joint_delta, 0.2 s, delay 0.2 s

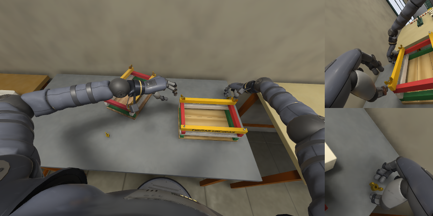R joints 66 29 -77 30 104 -42 -44, 723 -315 15, 0 0 -100, 86 51 0, 29, tips 15 25 124, 23 69 126, 7 69 125, -10 40 66, -21 39 60. L joints 60 56 -77 118 67 -15 2, 499 49 200, 29 -49 -82, -40 71 -57, 30, tips 15 -24 124, 23 -69 126, 6 -69 126, -10 -40 66, -22 -39 59. Torso joints 742. Base. Camera 121 14 624, 58 11 -81, 18 -98 0

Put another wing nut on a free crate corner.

R499496502491502498493488t500506501i501491500m500493500r500500500l500500500 L501499499499501500499499t500499500i500500500m500500500r500500500l500500500 B500500500
